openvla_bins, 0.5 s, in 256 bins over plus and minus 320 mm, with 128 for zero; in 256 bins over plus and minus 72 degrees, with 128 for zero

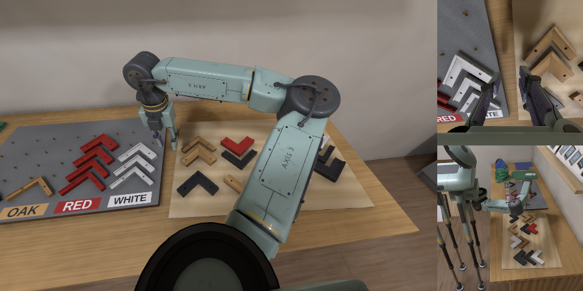R -173 -12 585, -1 64 77, 100 3 -1, 35. Base. Head -8 50. Camera 526, 0 -64 -77

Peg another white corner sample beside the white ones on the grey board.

185 123 132 128 90 82 75 128 128 128 128 128
